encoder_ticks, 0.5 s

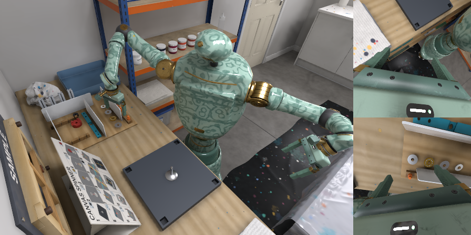R joints 42 119 -50 132 121 -76 48, 278 -460 142, 0 0 -100, -10 -100 0, 110. L joints -24 80 59 110 162 -121 -10, 360 411 274, 15 -54 -83, -96 -27 1, 110. Torso joints 292. Base. Camera 977 171 934, -68 -26 -68, -39 92 4
2524,3398,1481,3555,3424,1183,2594,110,1770,2956,2725,3304,3893,671,1930,110,292,0,0,2048

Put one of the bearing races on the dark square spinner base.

2511,3378,1468,3546,3396,1195,2598,70,1770,2957,2724,3304,3893,672,1930,110,292,0,0,2048
